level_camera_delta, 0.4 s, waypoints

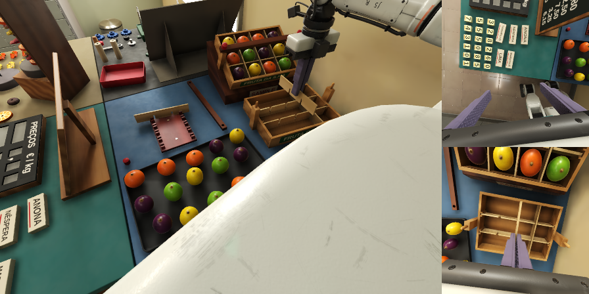R 238 393 531, 2 100 -5, 93 0 37, 3. L -381 233 -23, 0 100 0, 74 0 67, 128. Base. Head -42 52. Camera 512, 0 79 62, 100 0 0

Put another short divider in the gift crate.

R503527500501503501497 L500500500 E501500
